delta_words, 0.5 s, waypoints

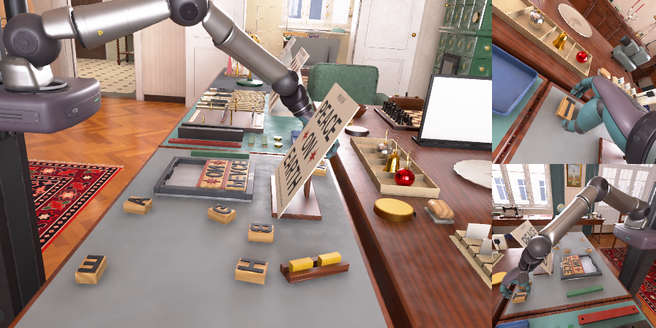R 234 394 1137, 0 100 0, 100 0 -10, 58, tips 15 10 124, 24 83 125, 7 83 125, -10 41 66, -22 39 59. Base. Camera 434, 2 36 93, 100 -5 0

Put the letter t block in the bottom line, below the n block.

R down 16 tipnear 1 tipright 1 close 25t501512499i500492500m500492499r500500498l501500498 B500500500
